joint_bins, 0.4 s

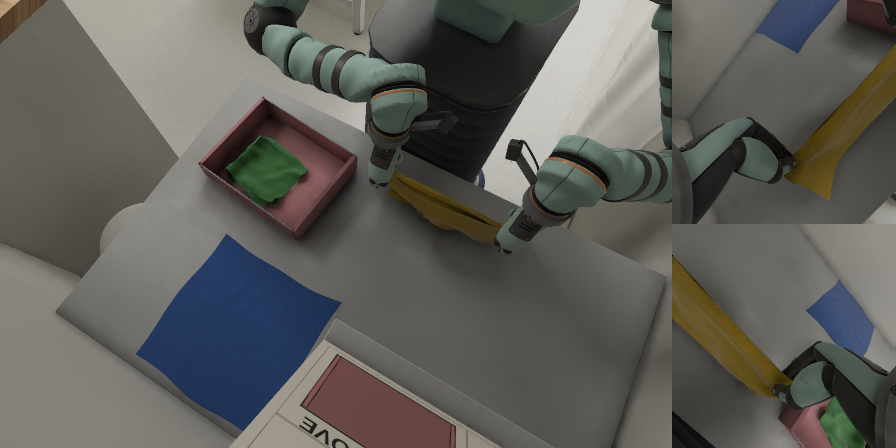R joints 50 15 -60 107 89 -134 127, 325 34 910, -44 -3 -90, 89 7 -44, 0, tips 11 36 102, 14 46 104, 4 45 104. L joints 12 42 -14 131 96 -140 96, 320 258 927, -43 -2 -90, -90 -2 43, 0, tips 15 -39 102, 14 -49 105, 4 -43 103. Torso joints 315. Base. Camera 674 181 1598, -28 -23 -93, -57 82 -3

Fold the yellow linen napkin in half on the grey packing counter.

127 128 128 128 127 129 127 0 128 128 128 128 128 128 128 128 128 126 127 129 128 125 129 125 0 128 128 128 128 128 128 128 128 128 128 128 128 128
